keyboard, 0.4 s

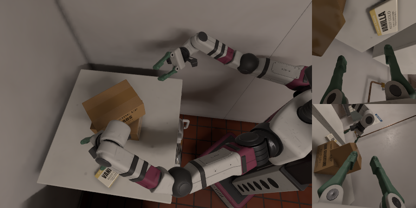R 0 612 454, -67 -12 -73, -35 -82 45, 36. L -238 682 154, -55 84 -6, 61 34 -72, 100. Camera 1700, -2 89 46, 100 3 0

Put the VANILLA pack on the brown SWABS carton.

L> d12 f76 s37 k17 q10 l5
